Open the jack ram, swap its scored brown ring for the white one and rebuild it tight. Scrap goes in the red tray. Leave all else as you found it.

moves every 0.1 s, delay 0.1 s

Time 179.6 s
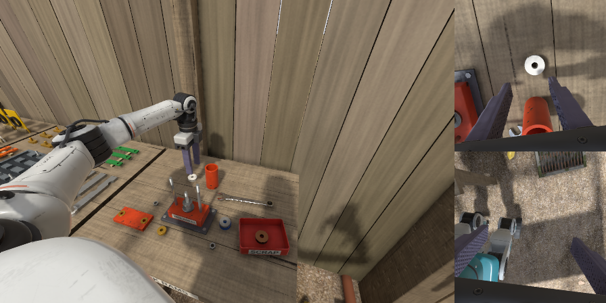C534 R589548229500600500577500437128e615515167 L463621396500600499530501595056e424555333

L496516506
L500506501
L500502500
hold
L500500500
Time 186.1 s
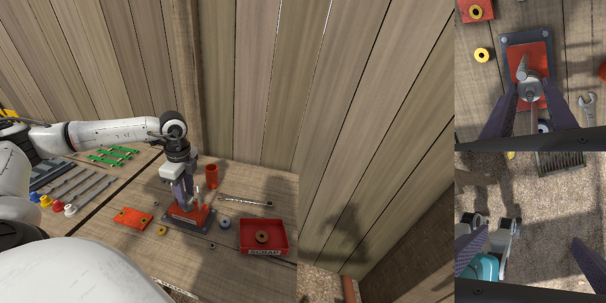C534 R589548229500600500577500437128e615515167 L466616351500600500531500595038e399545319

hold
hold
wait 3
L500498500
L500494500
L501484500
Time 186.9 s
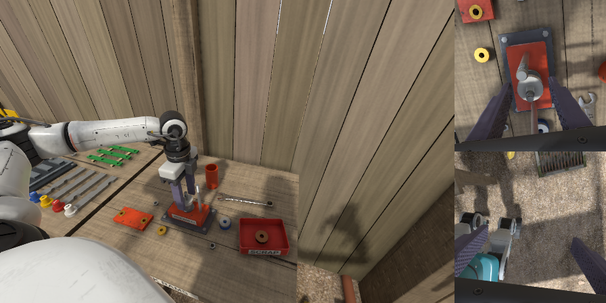C534 R589548229500600500577500437128e615515167 L466615351500600500531500595056e399545319

L503475499
L512479496
L523490493500501501500e517505514
L536509489e527513519
L545524487
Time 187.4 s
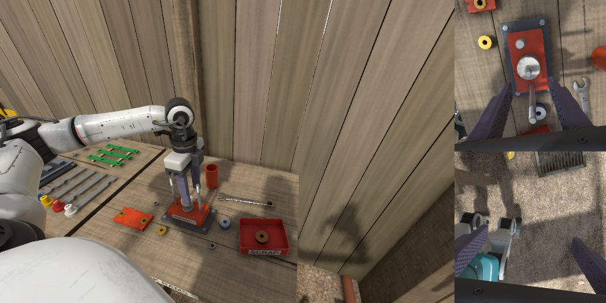C534 R589548229500600500577500437128e615515167 L477609348500600500532500595056e406548325

L547532485
L545531486
L533526489
L520519494
L509511497
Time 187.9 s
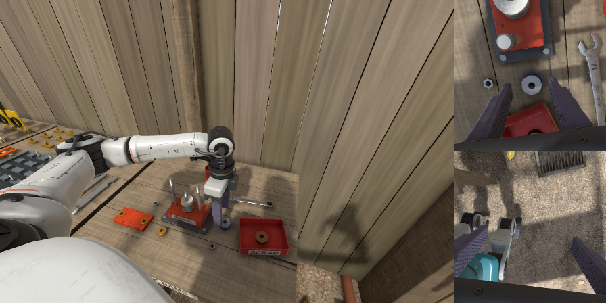C534 R589549229500600500577500437128e615515167 L497624342499600500532501595056e423560332

hold
hold
L500500500
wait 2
L500504501
L500509501
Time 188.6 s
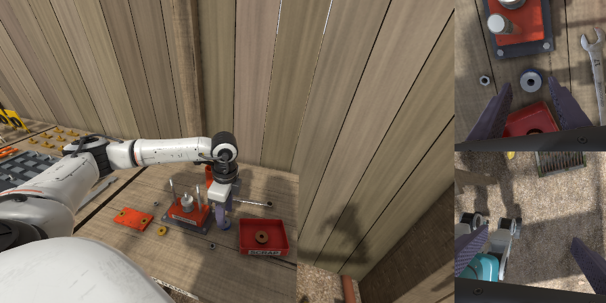C534 R589548229500600500577500437128e615515167 L497626342500600500532500595056e423560332

L500517500
L499522500
L499517500
L500509500501499499479
hold
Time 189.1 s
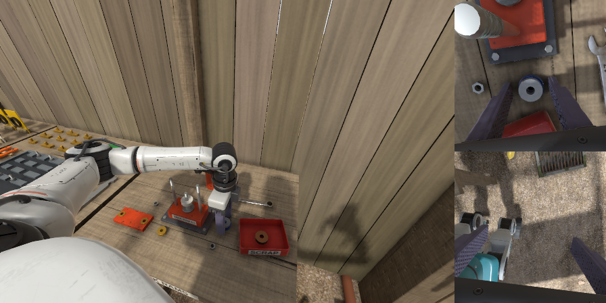C534 R589548229500600500577500437128e615515167 L497634342500600500531500595056e423563331

L500500500500500500500
hold
hold
hold
hold
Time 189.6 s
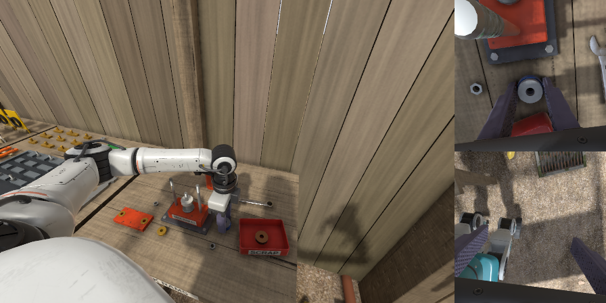C534 R589548229500600500577500437128e615515167 L497635342500600500531500595039e423563331

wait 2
L500498500
L500493500
L498486501
L496477501
L494470502
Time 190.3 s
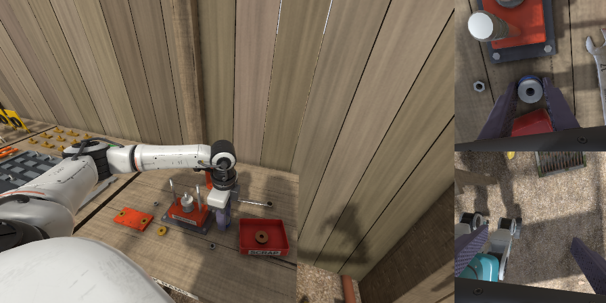C534 R589548229500600500577500437128e615515167 L497629342500600500531500595039e422561331

L492465503
L490463503
L489462503
L488462503
L489462503
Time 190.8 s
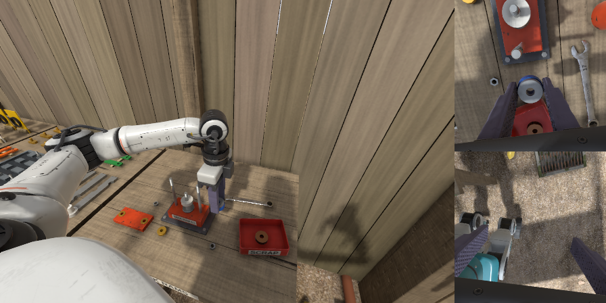C534 R589548229500600500577500437128e615515167 L491608344500600500531499595039e418553331

L489462504
L487464504
L485468504
L479476506
L474484508
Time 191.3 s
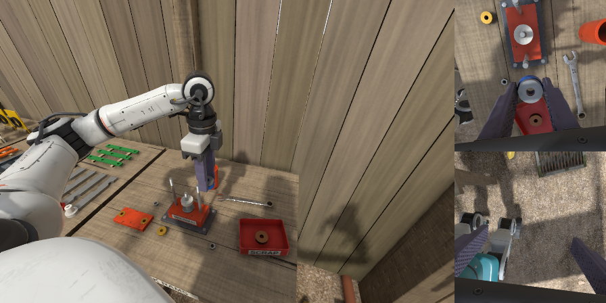C534 R589549229500600500577500437128e615515167 L482590346500600500531500595039e413547329

L471494509
L471504509
L475516508
L481524506
L488527504
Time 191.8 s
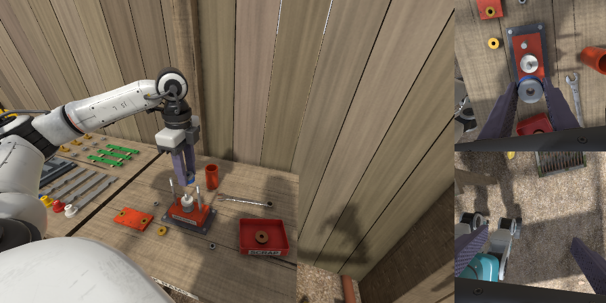C534 R589548229500600500577500437128e615515167 L468596350500600500531500595039e401544321

L493526502
L497520501
L499512500
L499505500
L500502500
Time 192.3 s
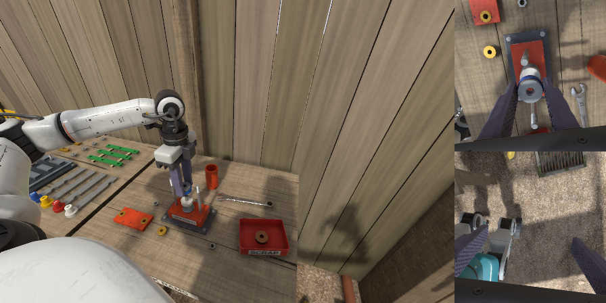C534 R589548229500600500577500437128e615515167 L466604351500600500531500595039e399544319

hold
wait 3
L500501500
L500503500
L500504500
L500505500
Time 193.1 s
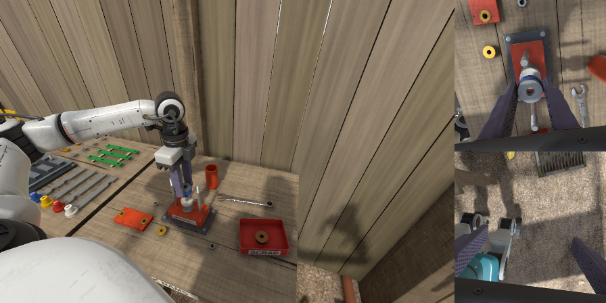C534 R589548229500600500577500437128e615515167 L466605351500600500531500595039e399544319

L500505500
L500505500
L500505499
L500506499
L500506500
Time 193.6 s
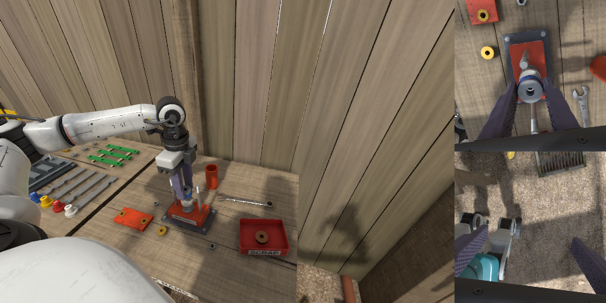C534 R589548229500600500577500437128e615515167 L466608351500600500531500595039e399544319

L500505500
L500505500
L500505500
L500506500
L500506500
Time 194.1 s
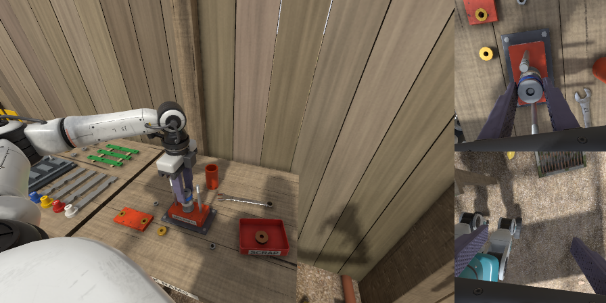C534 R589548229500600500577500437128e615515167 L466611351500600500531500595039e399545319

L500505500
L500505500
L500505500500500500517
hold
hold
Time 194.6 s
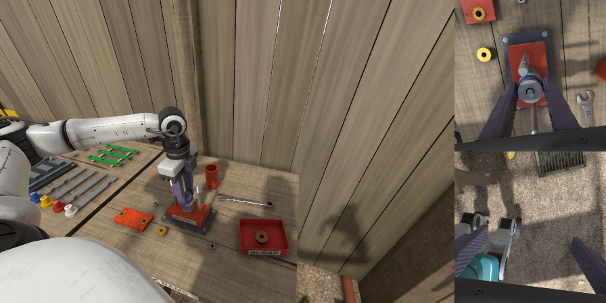C534 R589548229500600500577500437128e615515167 L466614351500600500531500595039e398545319

hold
hold
hold
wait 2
L500498500
L500494500500500500486
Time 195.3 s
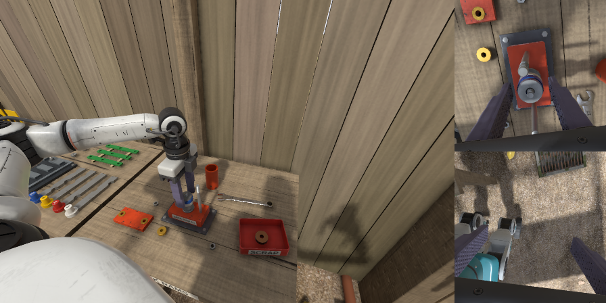C534 R589548229500600500577500437128e615515167 L466613351500600500531500595056e398545319

L500482500
L499469499500497500500
L496460496500488500500
L491456492499478500500
L485463487499464500500
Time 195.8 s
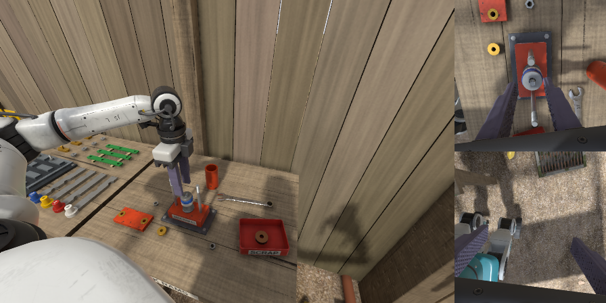C534 R589549229500600500577500437128e615515167 L463594348500600500506500600042e397542318

L480476483500453501500
L479498482500450501500
L481519484499452500500e479489476
L483539485499457500500e483490477
L485552487500461500500e485490479
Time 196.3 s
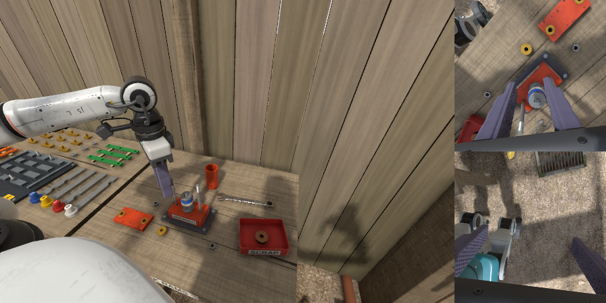C534 R589548229500600500577500437128e615515167 L454599340500600500431500573042e387535306

L485557488500465500500
L486555489500468500500
L490544491500476500500
L494530494500485500500
L498516498500493500500
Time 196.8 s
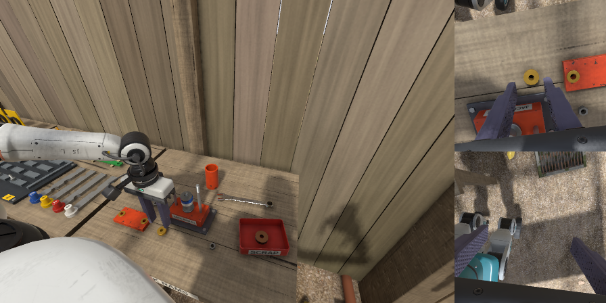C534 R589548229500600500577500437128e615515167 L448625334500600500404500529042e385532303

L500506500
hold
hold
L500503500501502500500
L500507500501503500500
L500513500500503500500
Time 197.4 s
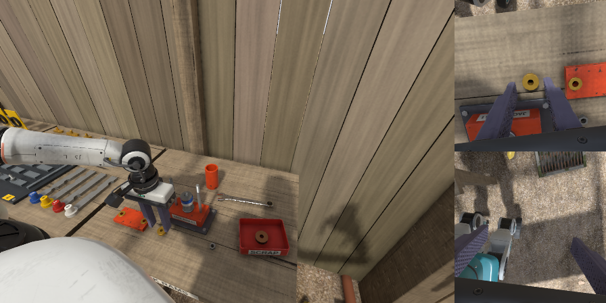C534 R589548229500600500577500437128e615515167 L448628334500600500404500529042e385533303

L500517500500502500500
L500514500500501500500
L500507500500501500460
L500502500500500500460
L499501500500500500460
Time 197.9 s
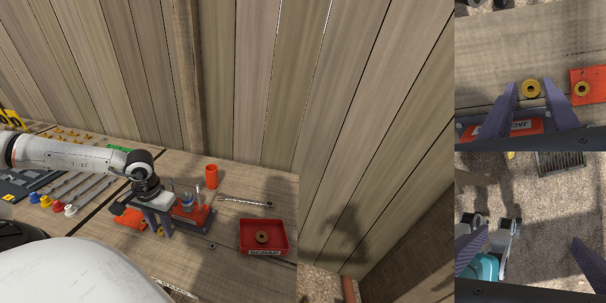C534 R589548229500600500577500437128e615515167 L448634334500600500405500532042e387534305

hold
L500500500500500500466
hold
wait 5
L500499500
L500497500
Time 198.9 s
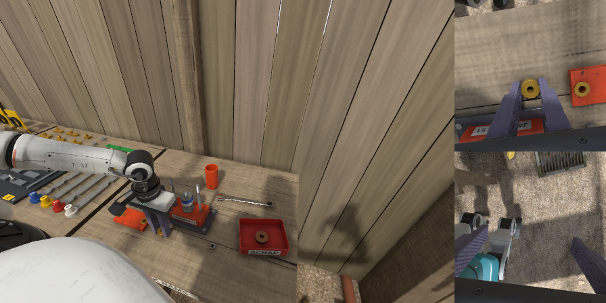C534 R589548229500600500577500437128e615515167 L448634334500600500405500532027e387534305

L500491501500498500500
L501484502500495500500
L505474503500488500500
L508466506500478500500
L511461510500465500500
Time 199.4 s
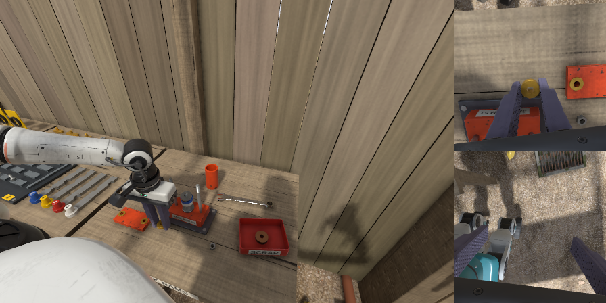C534 R589548229500600500577500437128e615515167 L450621337500600501400500505027e386533304

L514461512499456500500
L517465514499450500500
L518469515500447500500
L518476515500446500500
L518482514500446500500
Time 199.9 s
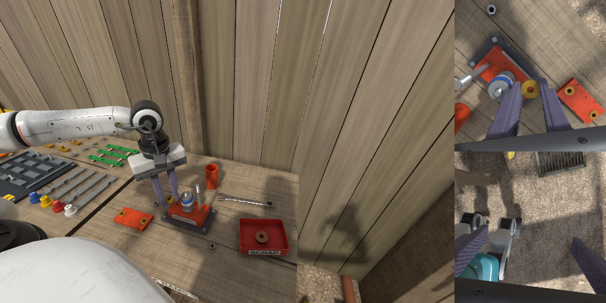C534 R589548229500600500577500437128e615515167 L459603344500600500440500420027e391538311

L517488514500448501500
L516493514500452501500
L513499511500461500500
L509503507500471500500
L504506504500483500500
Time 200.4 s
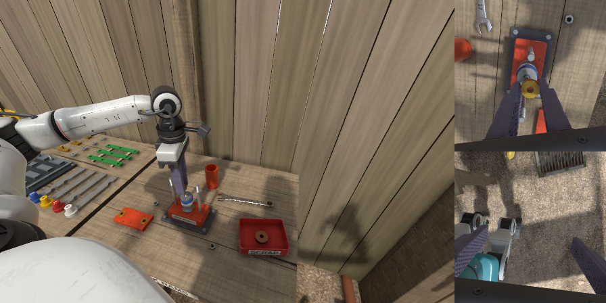C534 R589548229500600500577500437128e615515167 L466601350500600500507500400027e399543319

L502506502500493499500
L501504501
L500502500
hold
hold
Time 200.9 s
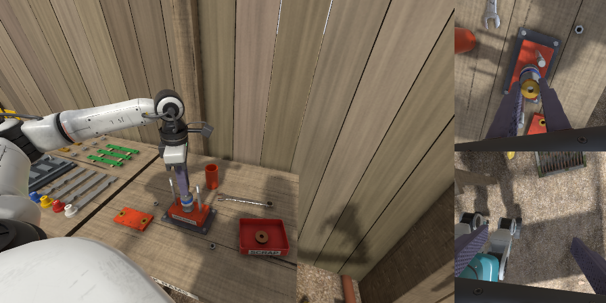C534 R589548229500600500577500437128e615515167 L467603351500600500513500401027e399544319

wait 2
L500501500
L500503500
L500505500
L500505500
L500505500
L500505500
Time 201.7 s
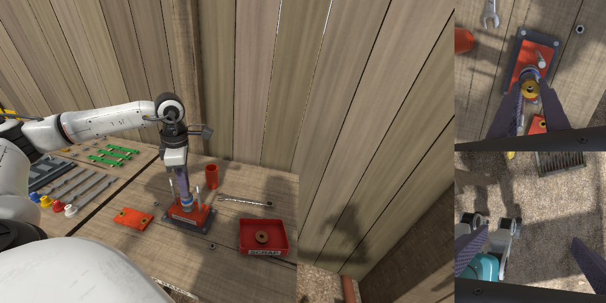C534 R589548229500600500577500437128e615515167 L467605351500600500513500401027e398544319

L500505500
hold
hold
L500500500500523501500
L499500500500546501500
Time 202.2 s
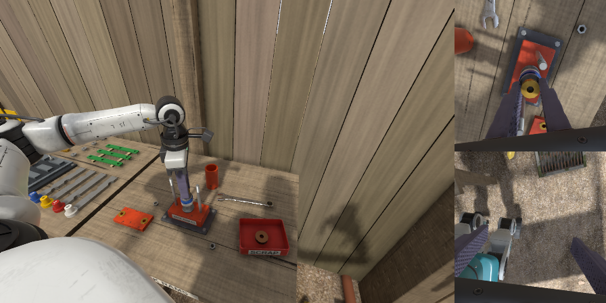C534 R589548229500600500577500437128e615515167 L467607351500600500508500400027e399544319

L499500500500553500500e500497501
L499500500500554500500
L500500500500554500500
L500500500500554500500
L500500500500554500500
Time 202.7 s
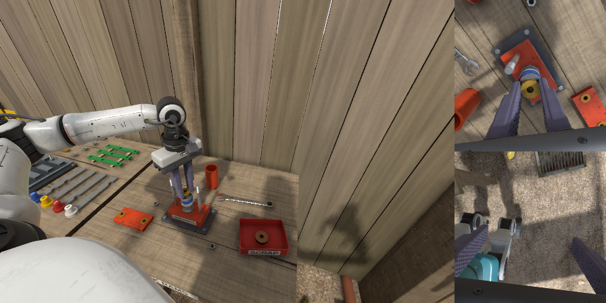C534 R589549229500600500577500437128e615515167 L467607351500600500419500441027e399544319

L500500500500554500500
L500500500500554500500
L500500500500554500500
L500500500500554500500
L500500500500555500500
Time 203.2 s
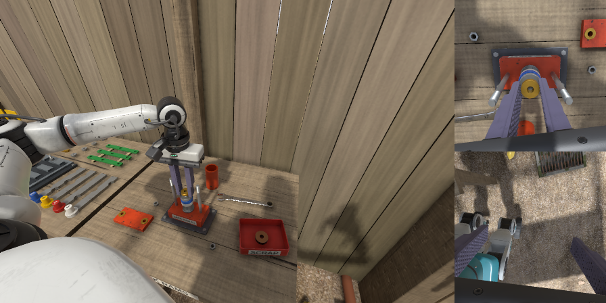C534 R589549229500600500577500437128e615515167 L467607351499600500408499540027e399544319

L500500500500555500500
L500500500499554500500
L501500500499554500500
L501500500500554499500
L501500500499554499500
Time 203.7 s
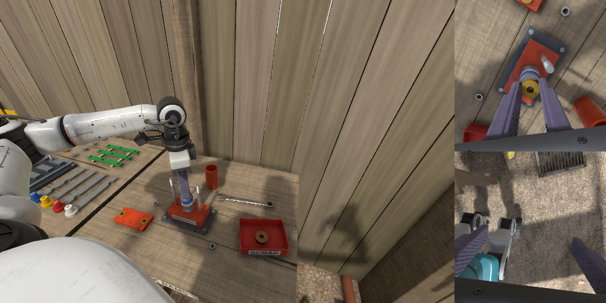C534 R589549229500600500577500437128e615515167 L466607351499600500488499599027e399544319

L501500500499554500500
L501500499500555500500
Re500501500 L501500499500555500500e500496500
L501500499499554500500
L500500499499554500500
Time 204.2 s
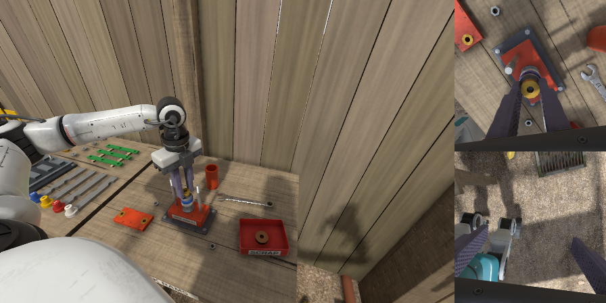C534 R589548229500600500577500437128e615515167 L467607351500600501580500560027e399543319

L500500499499554500500
L500500499499554500500
L500500499500554500500
L500500499500555500500
L500500499499555500500
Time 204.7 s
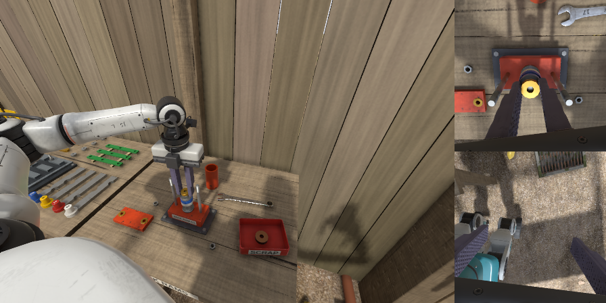C534 R589548229500600500577500437128e615515167 L467607351500600500588500452027e399544319

L500501499500551500510
L500501499500531500509
L500500499499510500500
hold
L500500499500500500500
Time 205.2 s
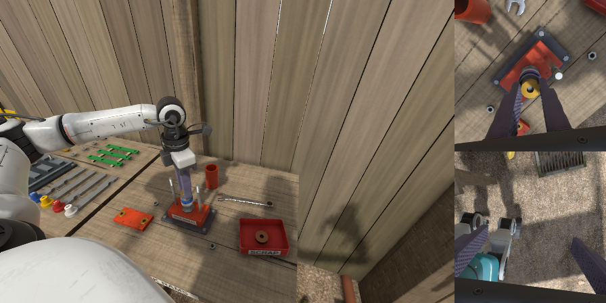C534 R589548229500600500577500437128e615515167 L467607350500600500555500416037e399544319

hold
L499500501500496500500
L499500501500475500500
L500499500500453500500
L501499500500444500500
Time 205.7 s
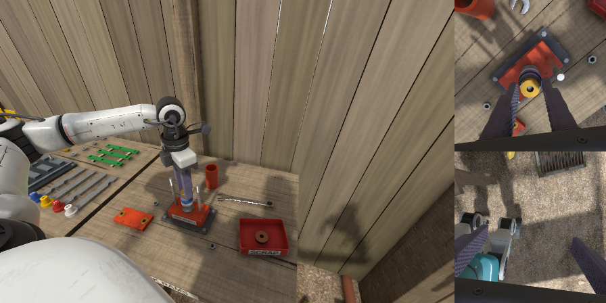C534 R589548229500600500577500437128e615515167 L466607351500600500575500434036e399544319

L501500500500443500500
L500500500500443500500
L499500500500442500500
L499500500500442500500
L500500500500443500500
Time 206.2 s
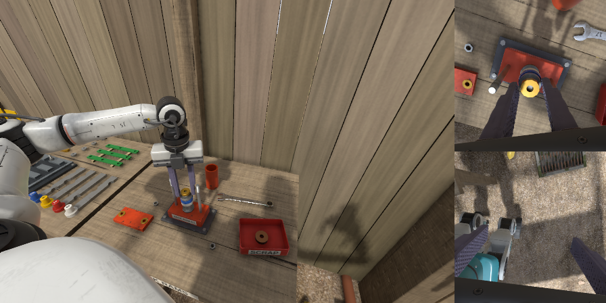C534 R589548229500600500577500437128e615515167 L466607351500600500593500537036e399544319

L501500500500443500500
L500500500500442500500
L500500500500442500500
L500500500500442500500
L500500500500443500500e500497501
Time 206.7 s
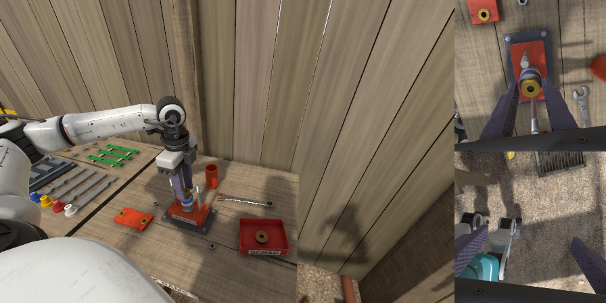C534 R589548229500600500577500437128e615515167 L467607351499600500509500600036e399544319

L500500500500443500500
L500500500500442500500
L500500500500442500500
L500500500500443500500
L500500500500443500500
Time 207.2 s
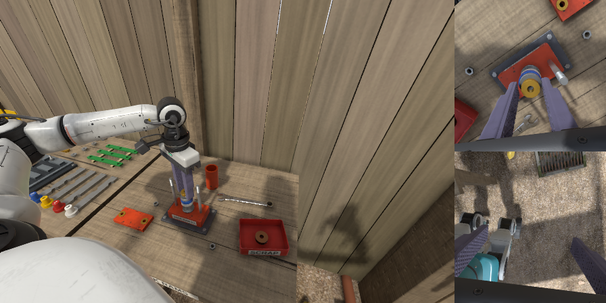C534 R589549229500600500577500437128e615515167 L467607351500600500415500552036e399544319

L500500500500442500500
L500500500500442500500
L500500500500443501500
L500500500500443501500
L500500500500442500500
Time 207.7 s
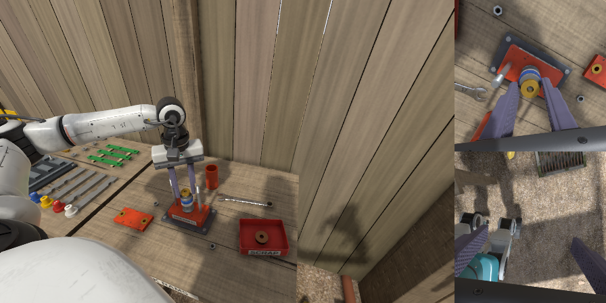C534 R589549229500600500577500437128e615515167 L467607351500600500415500448036e399544319

L500500500500442500500
L500500500500442500500
L500500500500447501464
L500500500500467501500
L500500500
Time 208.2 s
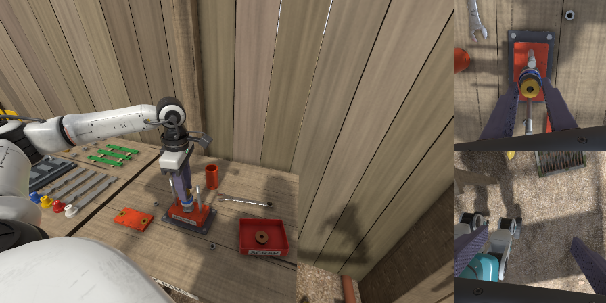C534 R589549229500600500577500437128e615515167 L467607351499600500501500400034e399545319

hold
hold
L500500500500500500500
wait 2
L500500500500525500500
L500500500500549500500
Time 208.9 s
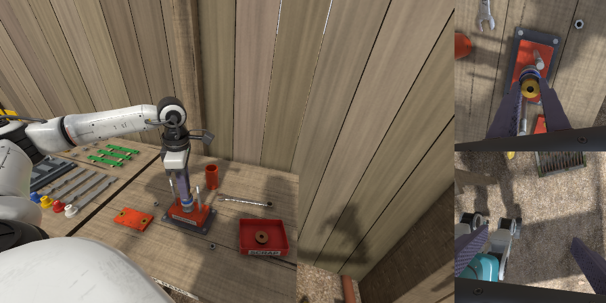C534 R589549229500600500577500437128e615515167 L467607351499600500490500401027e399545319

L500500500500557499500
L500500500500557499500
L500500500500557500500
L500500500500558500500
L500500500500558500500
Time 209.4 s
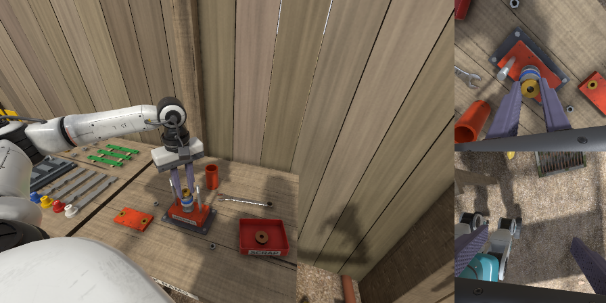C534 R589549229500600500577500437128e615515167 L467607351500600500407500464027e399545319

L500500500500558500500
L500500500500558500500
L500500500500557500500
L500500500500557500500
L500500500500558500500
